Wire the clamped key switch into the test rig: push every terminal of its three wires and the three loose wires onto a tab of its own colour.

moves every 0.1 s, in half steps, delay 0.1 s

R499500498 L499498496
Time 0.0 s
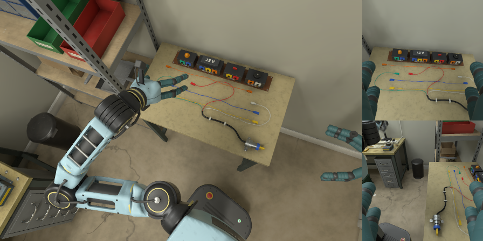C571 R584652272409532527529504596112t519434631i519566631m481566631r481434631e622674193 L472638328537559572592489462112t519566631i519434631m481434631r481566631e402647247

hold
hold
R501498496
hold
hold
hold
L501500497
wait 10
R499502498t500501500i500499500m500499500r500501500 Lt500499500i500501500m500501500r500499500
R501512497499508498500t500512500i500488500m500488500r500512500 L499494496t500488500i500512500m500512500r500488500
R505530496497518497500 L499490496
R511560494494534495500t500511500i500489500m500489500r500511500 Lt500489500i500511500m500511500r500489500
R517588493491548492500t500510499i500490499m500490499r500510499 Lt500489500i500511500m500511500r500489500
R520610491491560490500t500511498i500490499m500490499r500510499 Lt500489498i500511500m500511500r500489500
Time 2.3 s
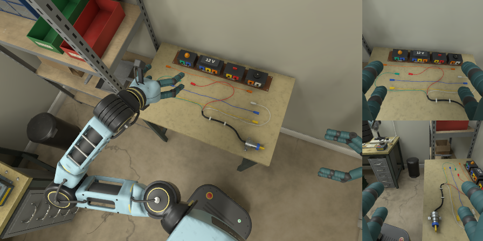C571 R585657273412533534537505593093t519446631i519555632m481555632r481445632e622676188 L471637328537559572592488462093t519554631i519445631m481445631r481555631e402647248

R524622490488566489500t500511494i500489496m500489496r500511496 Lt500489494i500511496m500511496r500489496
R524628490488570489500t500514486i500488489m500488489r500512489 Lt500488486i500511490m500511490r500489490
R526630490488572489500t500516483i500483483m500483483r500517483 Lt500484483i500514485m500514485r500486485
R526630490488572487500t500513486i500485484m500485484r500515484 Lt500486486i500515484m500515484r500485484
R526630488488572487500t500509490i500488487m500488487r500512487 Lt500490490i500512487m500512487r500488487
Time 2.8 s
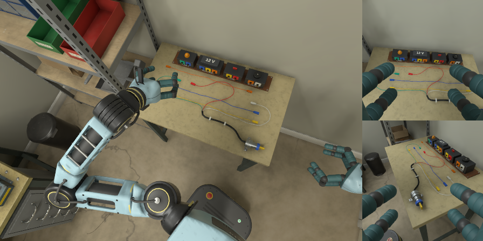C571 R590682272439543566575507565056t519466619i519538623m481538623r481462623e623684164 L471637328537559572592489462058t519536620i519461624m481461624r481539624e402647248

R526630488488572487500t500508494i500492491m500492491r500508491 Lt500491494i500509490m500509490r500491490
R526628488488570489500t500509497i500492495m500492495r500508495 Lt500492497i500508494m500508494r500492494
R526622488490568488500t500506499i500491498m500491498r500509498 Lt500492499i500508497m500508497r500492497
R524612488491564490500t500505500i500497499m500497499r500503499 Li500509499m500509499r500491499
R520590490493554492500t500503500i500495500m500495500r500505500 Lt500494497i500506496m500506496r500494496
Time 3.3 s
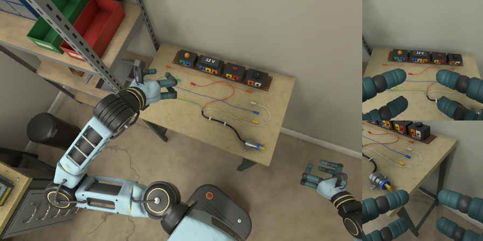C571 R597709271481554582598504520026t519480609i519522610m481522610r481478610e619686150 L471637328537559572592489462027t519520609i519477610m481477610r481523610e402647248

R517564493494540494500t500505497i500494496m500494496r500506496 Lt500499500i500504500m500504500r500496500
R511538494496526495500t500501500i500497500m500497500r500503500 Lt500495497i500508495m500508495r500492495
R508518498t500504497i500494496m500494496r500506496 Lt500501501i500501501m500501501r500499501
Rt500499501i500501501m500501501r500499501 L501498497
Rt500499501i500501501m500501501r500499501
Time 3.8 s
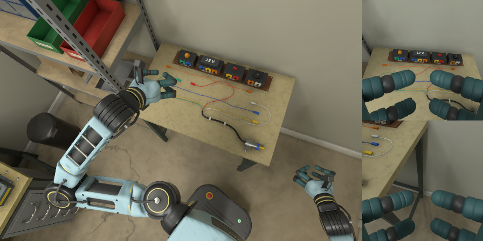C571 R600722269505557582600500494016t519484608i519516608m481516608r481484608e611696149 L471637328537559572592489462012t519514607i519486607m481486607r481514607e402647248

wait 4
L499498496
R499498496
hold
L499498496
R501500497
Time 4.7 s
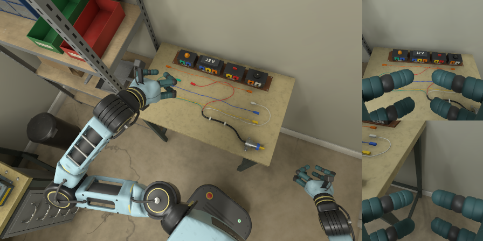C571 R600722269506557582600500493017t519483609i519517609m481517609r481483609e611696149 L471637328537559572592489462017t519517609i519483609m481483609r481517609e402646248

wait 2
L501498497
L507500496499500498500
L517504495496502495500e500492500
L533508492493504490500e501486502
L549514489488506487500e502478508
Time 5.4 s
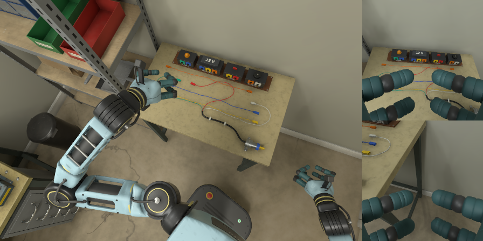C571 R601723269506557582600500493017t519483609i519517609m481517609r481483609e611696149 L472637328538559572592487462017t519517609i519483609m481483609r481517609e402646248

L565520486481508481500e506468511
L580526481476508476500e507462515
L593532475468508472500e511454522
L603538468460508466500e515452527
L613546458451506463500e518446532
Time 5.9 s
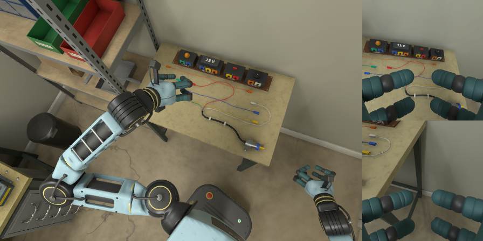C571 R601723269506557582600500493017t519483609i519517609m481517609r481483609e611696149 L486641325549562561587470461017t519517609i519483609m481483609r481517609e403639251

L620552449441502458500e520448538
L624558440431498455500e526448544
L625562431420494452500e531452551
L623564426409488451500e534454556
L620564420399480452500e541460563
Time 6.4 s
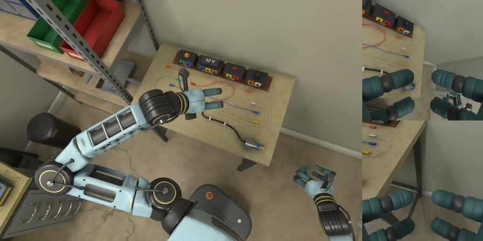C571 R601723269506557582600500493017t519483609i519517609m481517609r481483609e611696149 L511652314567566534573435481017t519517609i519483609m481483609r481517609e408628259

L611564421388470456500e545468570
L604566423378460459500e547478575
L594566431368450462500e550490579
L584566440359440467500e549504581
L580542467346426456500e540538582
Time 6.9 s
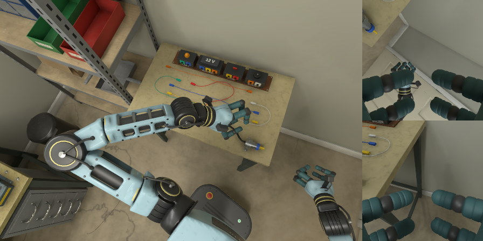C571 R601723269506557582600500493017t519483609i519517609m481517609r481483609e611696149 L534666298583555502546429553017t519517609i519483609m481483609r481517609e417621273

L572506515337408440500e520582576
L553490567333390435500e501620565
L523510600331382444500e493650550
L499548597336390457500
L487576573349408468500e500690515
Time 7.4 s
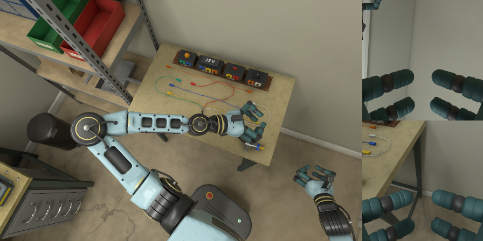C571 R601723269506557582600500493017t519483609i519517609m481517609r481483609e611696149 L548668303596524515480522595017t519517609i519483609m481483609r481517609e422636287

L479594546363422476500e505696490
L470606524371432482500e509694462
L461618502373440490500e511682436
L452624481376448493500e515666414
L450624461379456496500e518646396
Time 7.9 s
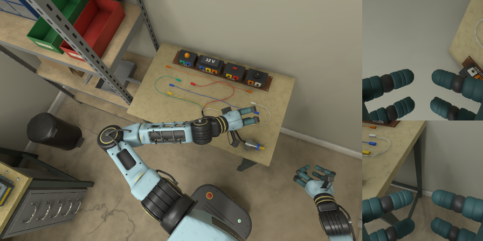C571 R601723269506557582600500493017t519483609i519517609m481517609r481483609e611696149 L544687314584538539455589511017t519517609i519483609m481483609r481517609e422674285

L448618443384462499500e521626386
L450606428389468501500e525606379
L451592417396474501500e527586378
L453576412403480499500e527568380
L458562413413484498500e527552387
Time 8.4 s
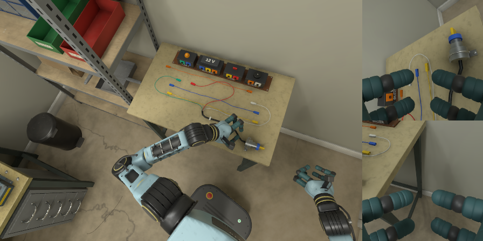C571 R601722269506557582600500493017t519483609i519517609m481517609r481483609e611696149 L534711303576562519464564432017t519517609i519483609m481483609r481517609e426700261

L463546415424488497500e528538397
L469534422432490496500e527528407
L472524431442492495500e525518419
L478514442452494494500e523512432
L481508454463496495500e519508448
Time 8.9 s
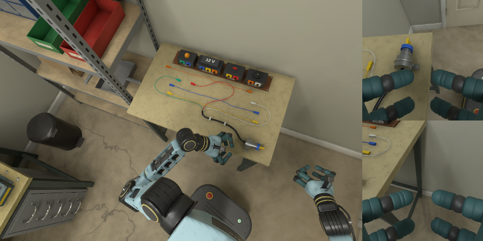C571 R601723269506557582600500493017t519483609i519517609m481517609r481483609e611696149 L526721286578562491474519405017t519517609i519483609m481483609r481517609e431708239

L485506465472498496500e515504462
L490504476482500497500e509502476
L494502487491500499500e505502488
Le503502497
L499498498
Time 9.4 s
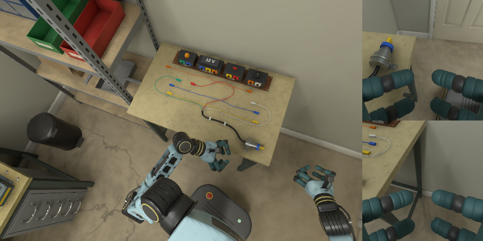C571 R601723269506557582600500493017t519483609i519517609m481517609r481483609e611696149 L523723278580557480476501403017t519517609i519483609m481483609r481517609e434709230

hold
L499498498500500500500
hold
B500503502
B501513510
B501529522
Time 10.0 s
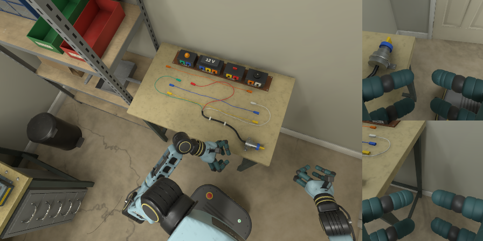C571 R601723269506557582600500493017t519483609i519517609m481517609r481483609e611696150 L523722278579557480476500403017t519517609i519483609m481483609r481517609e433709231

B501543532
B500550537
B501548536
L501498496 B501538529
B500522517
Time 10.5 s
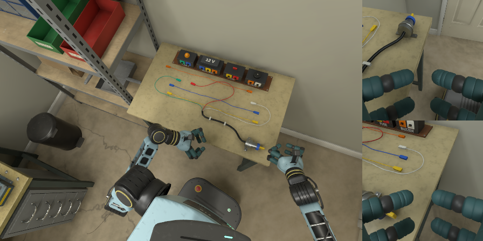C571 R574722293497557582600500504017t519483609i519517609m481517609r481483609e598696174 L496723294581557489487500401017t519517609i519483609m481483609r481517609e413709235

B500509507
B503508507
B507518515
B510531524
B513543532
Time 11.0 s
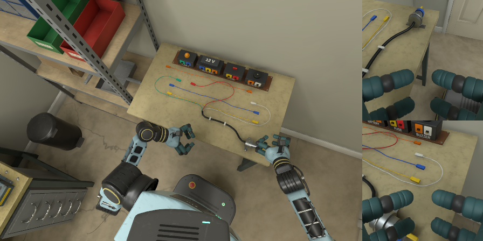C571 R565723301492557582600500509017t519483609i519517609m481517609r481483609e593696186 L486722298581558494492501400017t519517609i519483609m481483609r481517609e405709238

B515551539
B517558544
B518562547
B519564549
B518565550
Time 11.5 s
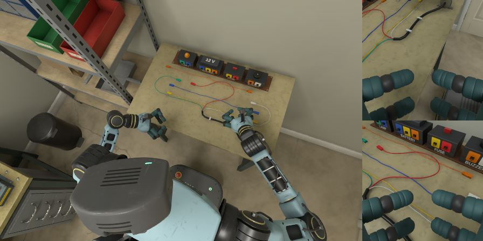C571 R529723333481557580597500523017t519483609i519517609m481517609r481483609e575696222 L452722319582557505506500400017t519517609i519483609m481483609r481517609e381709246

B518564549
B517560547
R499498496 B516555543
B514548537
B512539530
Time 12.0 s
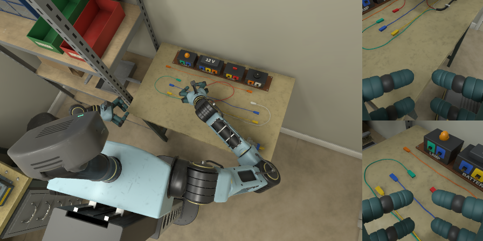C571 R481723363467557575592500540017t519483609i519517609m481517609r481483609e546696261 L408723335580557519524500403017t519517609i519483609m481483609r481517609e351709251

B509529523
B506519514
B503508506
hold
hold
